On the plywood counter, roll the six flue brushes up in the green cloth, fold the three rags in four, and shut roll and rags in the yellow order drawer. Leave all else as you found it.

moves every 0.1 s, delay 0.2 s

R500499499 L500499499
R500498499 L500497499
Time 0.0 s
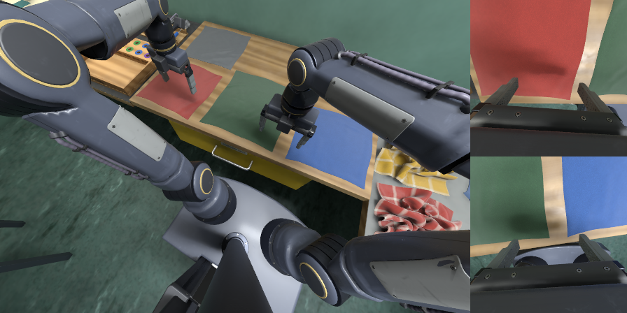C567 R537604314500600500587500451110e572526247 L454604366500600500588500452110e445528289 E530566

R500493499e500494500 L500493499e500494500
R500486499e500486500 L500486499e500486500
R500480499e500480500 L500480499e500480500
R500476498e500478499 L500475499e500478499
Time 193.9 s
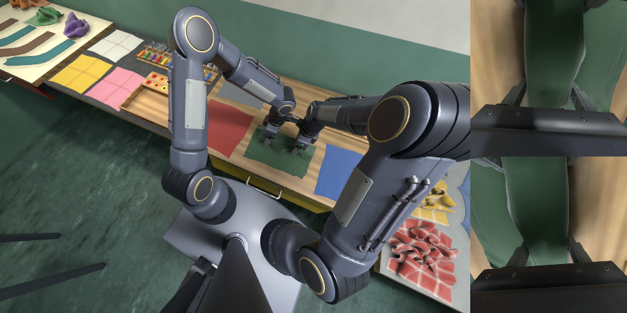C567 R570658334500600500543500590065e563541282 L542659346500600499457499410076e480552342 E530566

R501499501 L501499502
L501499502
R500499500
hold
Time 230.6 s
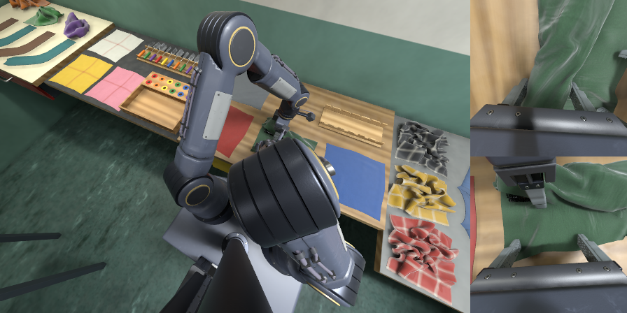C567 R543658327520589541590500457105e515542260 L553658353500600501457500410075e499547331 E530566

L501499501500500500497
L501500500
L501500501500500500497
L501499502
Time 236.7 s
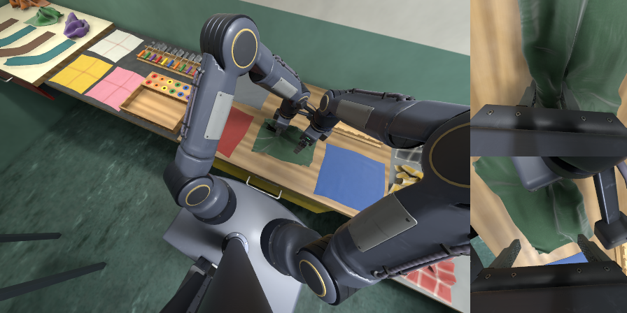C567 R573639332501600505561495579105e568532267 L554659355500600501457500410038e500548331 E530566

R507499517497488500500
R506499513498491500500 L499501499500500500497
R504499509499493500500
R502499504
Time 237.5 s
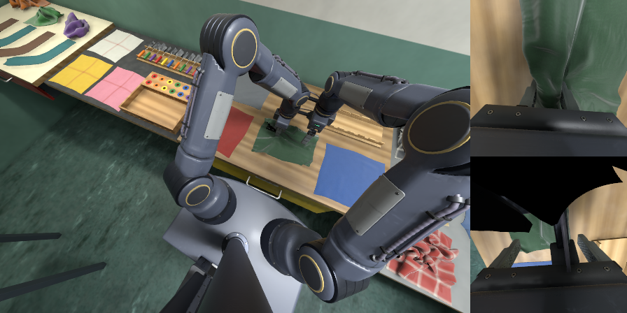C567 R577638341500600500543500590105e571537275 L554659355500600500457500410037e500548331 E530566

hold
hold
hold
R499499499
hold
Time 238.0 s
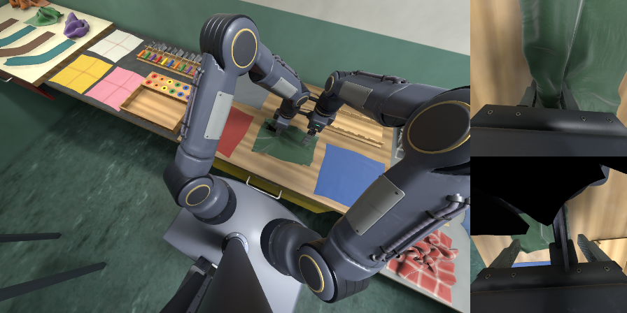C567 R577638341500600500543500590105e571537275 L554659355500600500457500410036e500548331 E530566

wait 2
R502503502500496500487
R505507505500492500500
R507514508500489500500
R508520509500487500500
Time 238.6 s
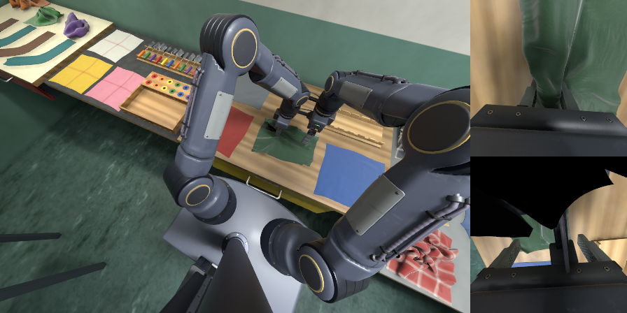C567 R577639342500600500540500592105e572538277 L554659355500600500457500410036e500548331 E530566

R505525506501491500500
R502527503501497500500 L500501499501500500497
R500527500
R500524499e498511513 L499501500500500500500
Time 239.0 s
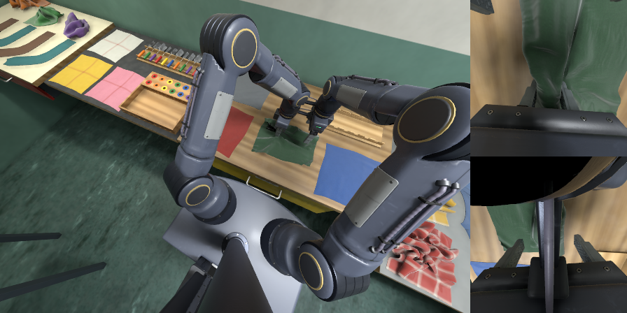C567 R580648345500600500527500596092e574544283 L554659355500600500457500410036e500548331 E530566

R500518499
R499512499 L499501499500500500497
hold
R500501499
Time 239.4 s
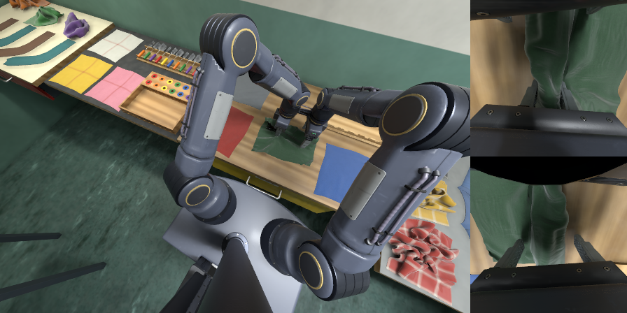C567 R580657345500600500527500596092e574547287 L554659355500600500457500410034e500548331 E530566

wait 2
R499499499500500500497
R498499499
hold
R499500500 L499500499
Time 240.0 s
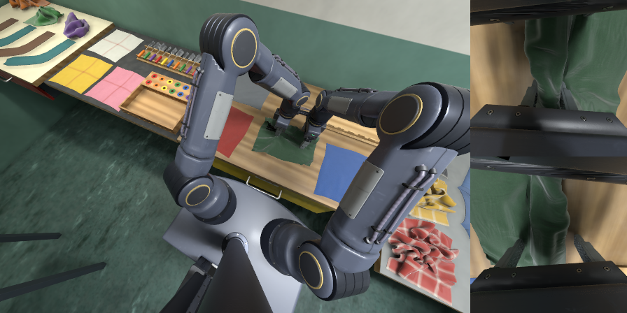C567 R579658345500600500527500596092e574547287 L554659355500600500457500410034e500548331 E530566

L499499499
R500499500500500500497
R500499500
R500499500500500500497 L500499499
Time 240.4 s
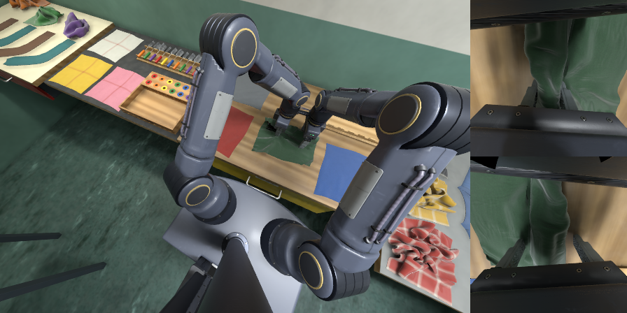C567 R579658345500600500527500596086e574547287 L554659355500600500457500410034e500548331 E530566

hold
R500500500500500500497
hold
R500499500500500500497
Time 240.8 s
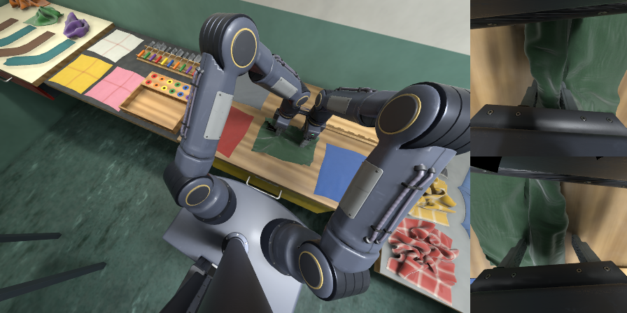C567 R579658346500600500527500596080e574547287 L554659355500600500457500410034e500548331 E530566

hold
R500499500500500500497 L500499500500499500500
L499499500500498500500
R500500500500500500497 L499499499500498500500
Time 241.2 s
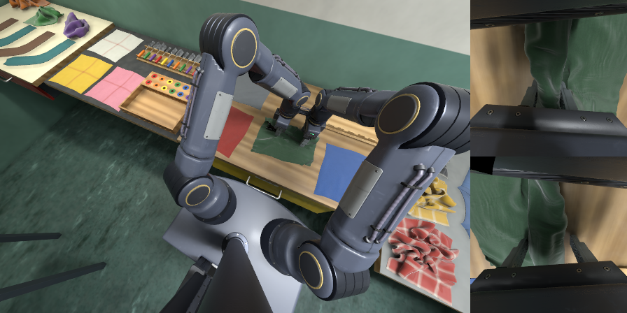C567 R579658346500600500527500596074e574547287 L554659355500600500457500410034e500548331 E530566

L500499499500498500500
R500499500501500500497 L500499499500498500500
L500499499500497500500
R500499500500500500497
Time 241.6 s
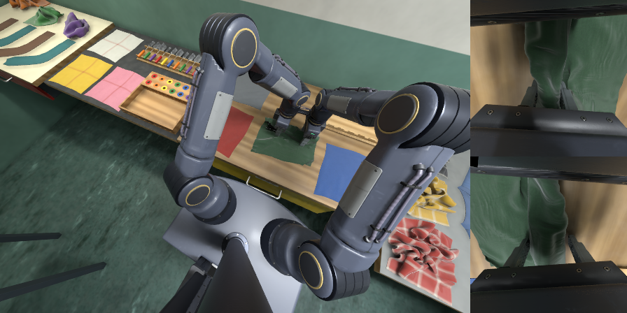C567 R580658346500600499527501596068e574548287 L554659355500600500460500409034e500548331 E530566

L500500499500498500500
R500500500500500500497 L500500500500498500500
L500499499501497500500
R500499500500500500497 L499499499501497500500
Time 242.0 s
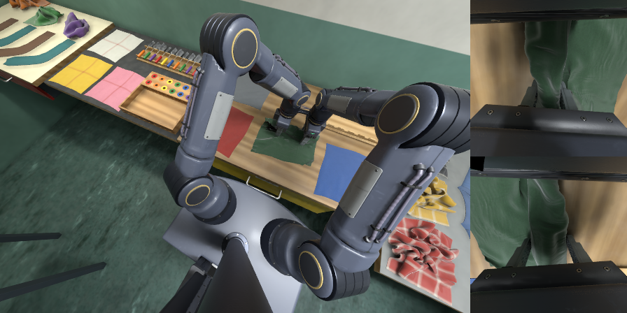C567 R580658346500600500527500596063e574548288 L554659355499600500463500407034e500548331 E530566

L499499499500498500500
R499500500500500500497 L499500500500498500500
R500500500 L500500500500497500500
R500500500500500500497 L500500500500497500500
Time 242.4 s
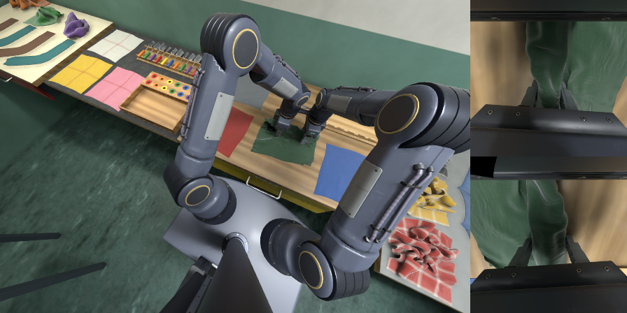C567 R580658347500600500527500596058e574548288 L554659355499600500465500406034e500548330 E530566

L500499500500497500500
R500499499500500500497
R500499499 L499500499500497500500
R500500499500500499497 L499500499500497500500
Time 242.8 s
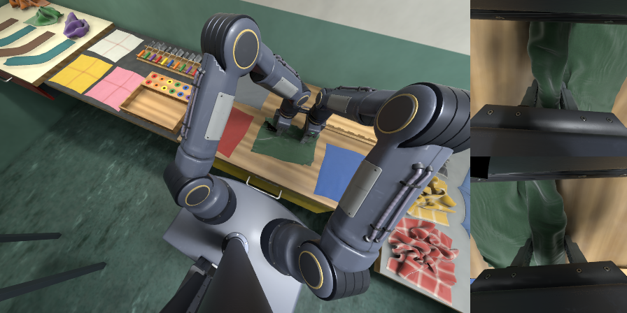C567 R580658347500600500527500596052e574548288 L554658355499600500469500405034e501548330 E530566

R500500500 L499500499501497500500
R500500500500500500497 L499500500501497500500
hold
hold
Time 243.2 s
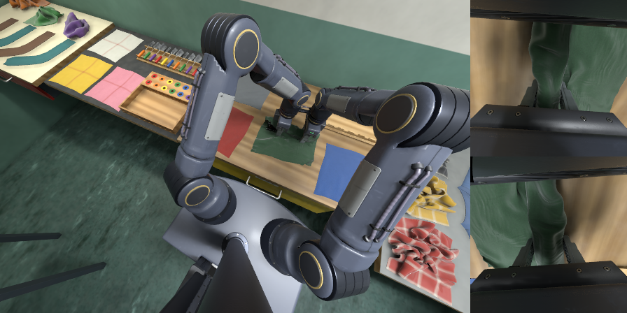C567 R580658348500600500526500596049e574548288 L554658355499600501472500404034e501547330 E530566

hold
L499500497500499499540
L499500495
L498499493
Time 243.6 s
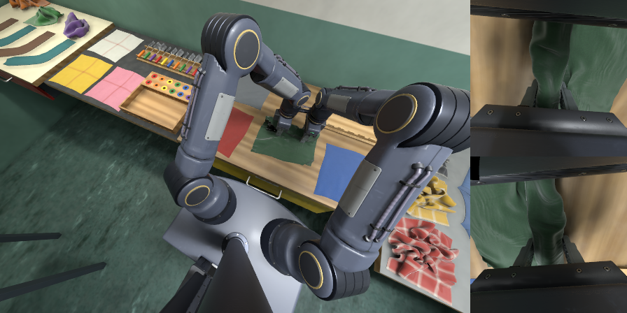C567 R580658348500600500526500596049e574548288 L554658354500600500473500404034e501547330 E530566

R500499499500500500497 L497499491
R499499499 L498497493
R499499499500500500497 L499495496
L499490497
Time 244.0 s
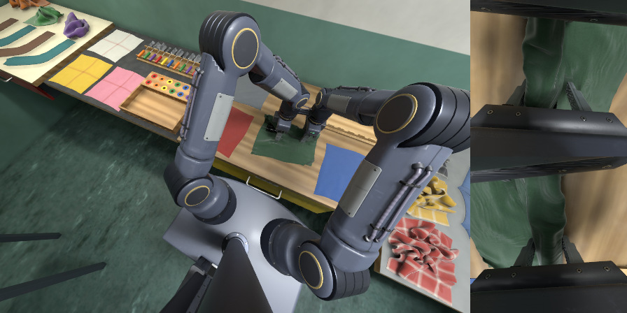C567 R580658347500600500526500596046e574548288 L553658352500600501473501404074e500546328 E530566

R499499500500500500497 L499485498
L499480499
L498477500
R500499499 L496477500
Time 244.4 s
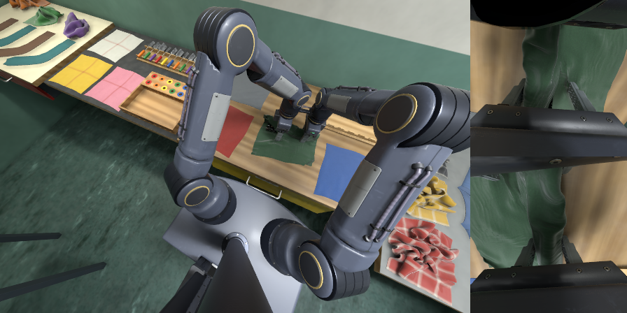C567 R580658347500600500526500596045e574548288 L552653351500600500473501404074e497543327 E530566

L494478501
L492482503
L491486504
L492491504
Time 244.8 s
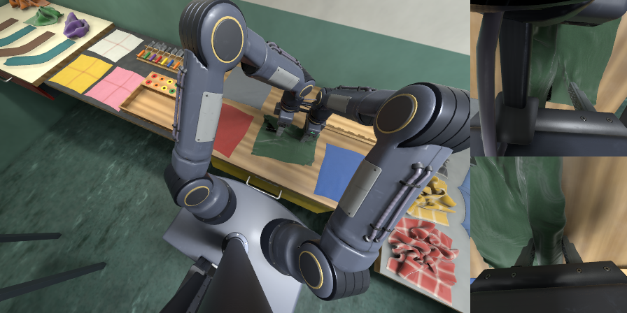C567 R580658347500600500526500596045e574548288 L550644352500600500473501404074e492540324 E530566

L493495503
hold
hold
hold
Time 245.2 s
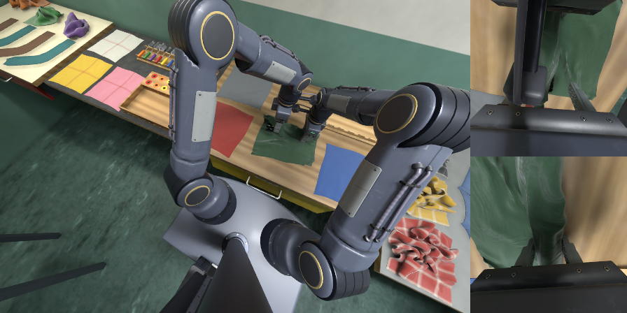C567 R580658347500600500526500596045e574548288 L548641354500600500473500404074e489539324 E530566

L504498509
L508497519
L510498523
L509501522
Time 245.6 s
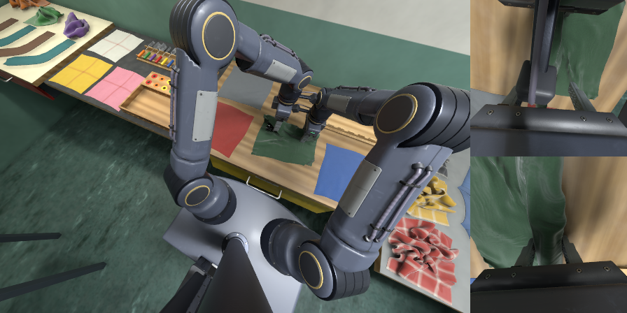C567 R580658347500600500526500596045e574548288 L549641358500600500473500404074e491540326 E530566

L508505517
L506510512
L504513506
L502514503
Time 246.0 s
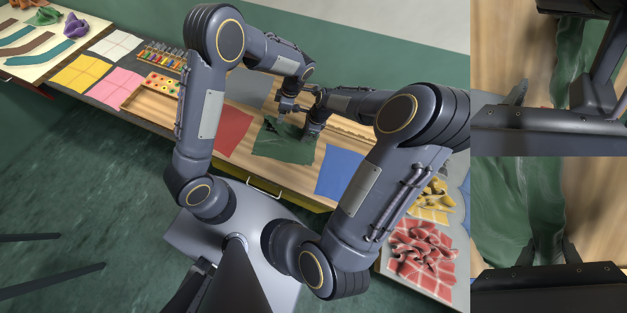C567 R580658347500600500526500596045e574548288 L553643365500600500473500404074e495545330 E530566

L500514499
L499512497
L498509493
L498506491
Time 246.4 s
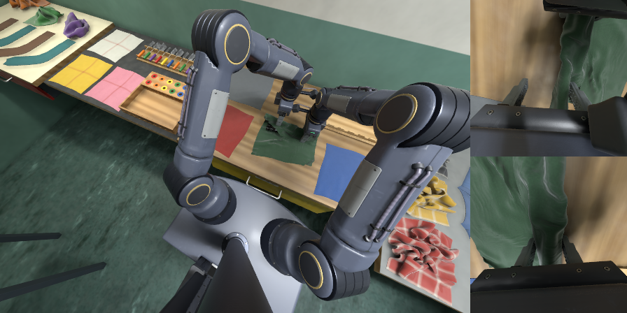C567 R580658347500600500527500596046e574548288 L553649366500600500473500404074e497547332 E530566

L497505489
L496505488e503497495
L496506489
L497507490
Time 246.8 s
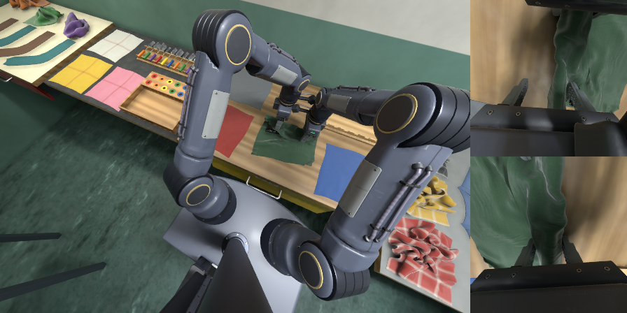C567 R580658347500600500526500596046e574548288 L552652362500600501473501404074e497546330 E530566

L498509492
L498511494
L499512497
L499512498
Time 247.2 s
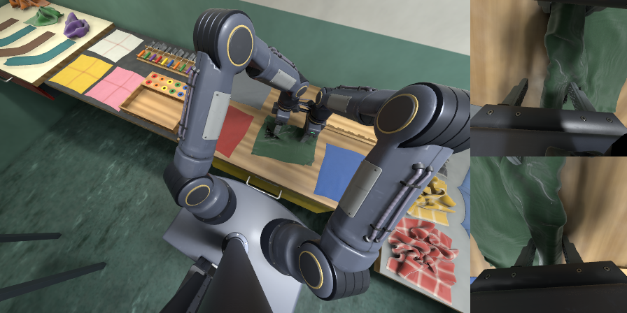C567 R580658347500600500526500597046e574548288 L551655359500600500473500404074e498546330 E530566

L499512499
R500501500500501500507 L499513499
L499511500502500500500
hold
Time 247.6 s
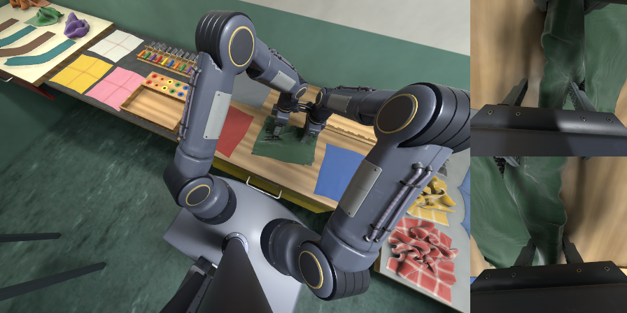C567 R580658347500600499526501597046e574548288 L551658359500600499473499404074e499548331 E530566

hold
R500501500
hold
hold
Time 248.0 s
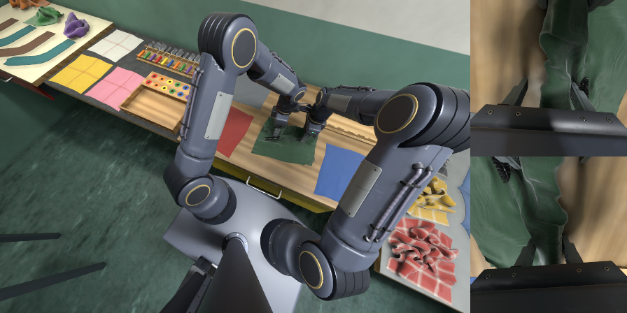C567 R580658347500600499526501597046e574548288 L551658359500600500473500404074e499548331 E530566

hold
hold
L499500500501500500497
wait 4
L500500500500500500497
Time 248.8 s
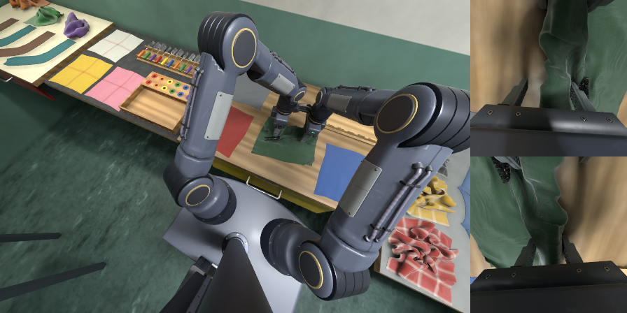C567 R580658347500600499526501596046e574548288 L551658358500600500473500404071e499547331 E530566

hold
L499500500501500500497
L499500500
L500500500501500500497
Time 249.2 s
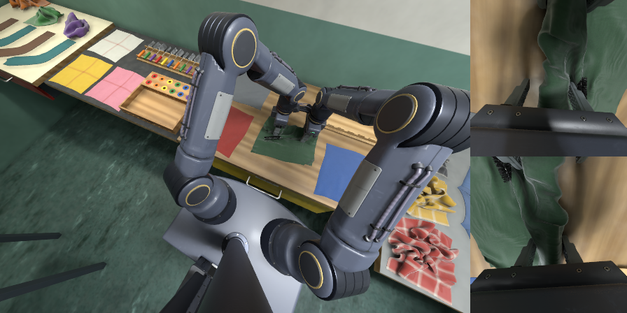C567 R580658347500600499527501596046e574548288 L551658358500600500473500404066e499547331 E530566

hold
L500500501500500500497
hold
L499499500500500500497
